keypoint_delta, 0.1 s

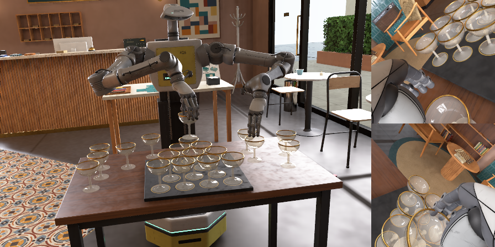R -5 353 1389, -1 100 0, 46 1 -89, 81, tips 11 4 134, 26 100 136, 6 102 135, -11 97 131. L 290 461 1447, 0 100 0, 35 0 94, 103, tips 9 8 133, 25 -111 135, 7 -111 135, -11 -111 131. Base. Camera 609, -2 27 96, 100 6 0

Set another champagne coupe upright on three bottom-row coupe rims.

R500499500506501486492501512t498523499i498488501m500491500r500496500 L500500499501500505498500497t500500500i500500500m500500500r500500500 B500500500
